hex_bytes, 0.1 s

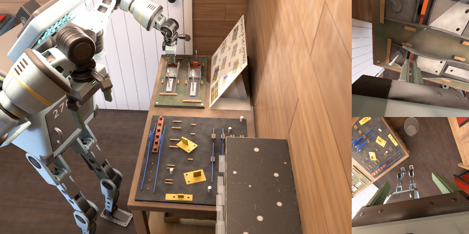R -249 634 677, 0 100 0, -47 0 -88, 110. L -64 1054 1492, 2 99 14, -10 14 -99, 7. Base. Camera 1124, -3 70 71, 100 5 0

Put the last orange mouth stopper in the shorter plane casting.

8008008008008008000007FD80B81C812801801FFF800800800
